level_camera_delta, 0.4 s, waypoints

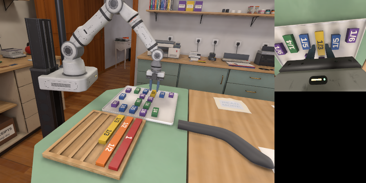R 131 389 1022, -1 100 0, 96 1 -27, 34. Base. Camera 1295, 2 37 93, 100 -6 0

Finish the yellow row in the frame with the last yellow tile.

R501521500500498500510 B500500500
